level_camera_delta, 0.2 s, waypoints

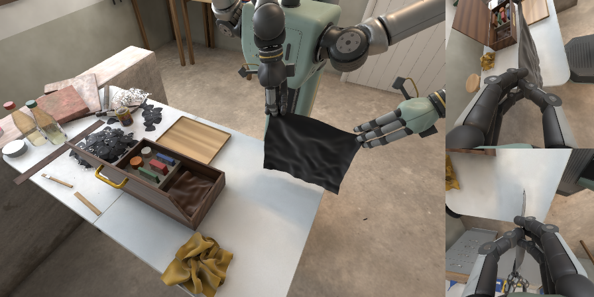R 133 446 548, 15 97 -20, 35 14 92, 0, tips 0 -4 144, 23 0 145, 0 12 149, -23 0 145. L 342 446 430, -73 68 9, 53 48 70, 0, tips 0 6 145, 23 5 144, 0 -8 149, -23 5 144. Base. Camera 729, -3 74 67, 100 4 0

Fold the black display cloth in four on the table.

R497515496499500499501t500507496i500500500m500489495r500501500 L498514496500500499500t500489495i500500500m500513495r500500500
